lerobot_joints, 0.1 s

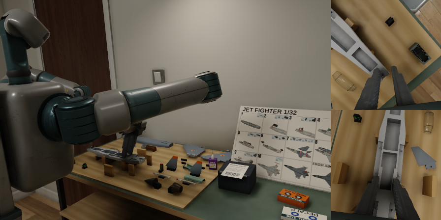R joints 97 27 -105 119 -92 54 2, 493 19 880, 0 38 -93, 100 -1 0, 30. L joints 115 52 -123 129 -86 72 125, 473 275 900, 1 2 -100, -81 59 1, 24. Torso joints 647. Base. Camera -350 -816 1315, 80 57 -20, 57 -82 -6
{"right_j1.pos": 96.7, "right_j2.pos": 27.2, "right_j3.pos": -105.3, "right_j4.pos": 119.4, "right_j5.pos": -91.9, "right_j6.pos": 54.3, "right_j7.pos": 2.2, "right_grip.pos": 23, "left_j1.pos": 115.4, "left_j2.pos": 52.0, "left_j3.pos": -123.1, "left_j4.pos": 128.6, "left_j5.pos": -86.3, "left_j6.pos": 71.9, "left_j7.pos": 125.4, "left_grip.pos": 19, "t1.pos": 647.0, "forward.pos": 0.0, "left.pos": 0.0, "turn_left.pos": 0.0}

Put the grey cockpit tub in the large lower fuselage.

{"right_j1.pos": 96.5, "right_j2.pos": 27.1, "right_j3.pos": -105.4, "right_j4.pos": 119.3, "right_j5.pos": -92.2, "right_j6.pos": 54.2, "right_j7.pos": 2.3, "right_grip.pos": 23, "left_j1.pos": 115.2, "left_j2.pos": 53.7, "left_j3.pos": -123.8, "left_j4.pos": 130.7, "left_j5.pos": -87.8, "left_j6.pos": 71.7, "left_j7.pos": 105.1, "left_grip.pos": 19, "t1.pos": 646.8, "forward.pos": 0.0, "left.pos": -0.1, "turn_left.pos": 0.0}
